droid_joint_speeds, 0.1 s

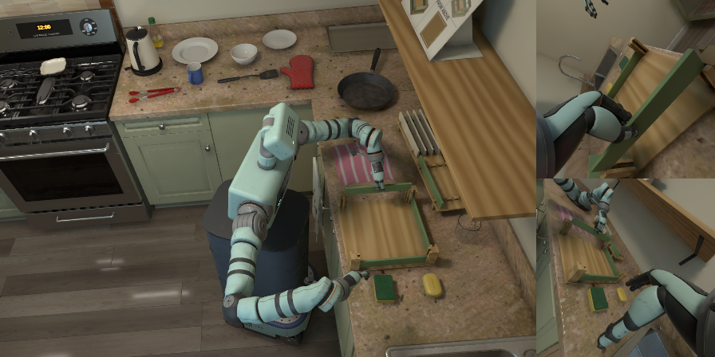R joints 34 91 4 98 153 -91 -8, 450 -353 1142, 11 19 -98, 51 83 22, 81, tips 13 -10 103, 18 89 104, 3 90 105. L joints 54 55 -18 126 110 -105 32, 446 150 1035, 18 6 -98, -44 90 -2, 3, tips 14 -30 105, 19 -44 106, 4 -46 105. Torso joints 221. Base. Camera 508 -1023 2421, -27 60 -76, 94 34 -7

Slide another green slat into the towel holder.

[0.00, 0.00, 0.00, 0.00, 0.00, 0.00, 0.00, 0.00, 0.000, 0.000, 0.000, 0.000, 0.000, 0.000, 0.000, 0.000, 0.000, -0.06, -0.04, -0.02, 0.02, -0.09, 0.03, -0.02, 1.00, 0.000, 0.000, 0.000, 0.000, 0.000, 0.000, 0.000, 0.000, 0.000, 0.000, 0.000, 0.000, 0.00]
